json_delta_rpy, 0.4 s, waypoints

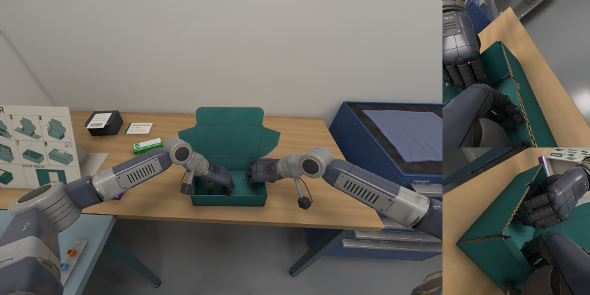R 505 -142 37, 46 -4 -88, 3 100 -3, 16, tips 17 33 122, 21 65 124, 4 64 124, -13 63 122, -28 65 109. L 460 4 18, 1 0 -100, -5 100 0, 23, tips 15 -28 124, 21 -66 126, 4 -66 125, -12 -66 122, -28 -69 109. Base. Camera 109 -2 587, 72 0 -70, -1 -100 0

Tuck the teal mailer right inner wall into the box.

{"right": {"position": {"x": 6.9, "y": -5.7, "z": -3.6}, "rotation": {"roll": 1.3, "pitch": -17.2, "yaw": 0.7}, "grip": 0.00, "thumb": {"thumb_x": -1.6, "thumb_y": 18.4, "thumb_z": -6.2}, "index": {"index_x": -1.0, "index_y": -15.2, "index_z": -4.2}, "middle": {"middle_x": 0.0, "middle_y": -6.4, "middle_z": -1.7}, "ring": {"ring_x": 0.0, "ring_y": -2.0, "ring_z": 0.0}, "little": {"little_x": 0.0, "little_y": -2.8, "little_z": 0.0}}, "left": {"position": {"x": -1.0, "y": 4.4, "z": -15.6}, "rotation": {"roll": 1.7, "pitch": 0.3, "yaw": -0.5}, "grip": 0.26, "thumb": {"thumb_x": -1.0, "thumb_y": 0.2, "thumb_z": 0.1}, "index": {"index_x": 0.9, "index_y": -3.7, "index_z": 1.4}, "ring": {"ring_x": 0.0, "ring_y": 0.3, "ring_z": -0.4}, "little": {"little_x": 0.1, "little_y": -0.1, "little_z": 0.0}}, "base": {"forward": 0.1, "left": 0.0, "turn_left": 0.0}}
